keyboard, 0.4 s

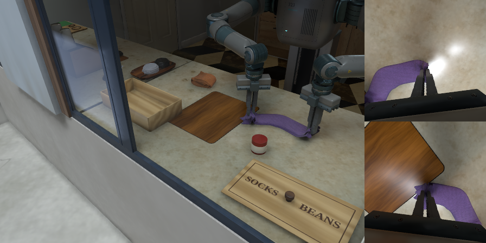R 252 687 1060, 0 100 0, 100 0 -4, 8. L 458 687 917, 0 100 0, 52 0 -85, 6. Base. Camera 726, -3 56 83, 100 6 0

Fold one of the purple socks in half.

R> r1 x1 L> r2 x1
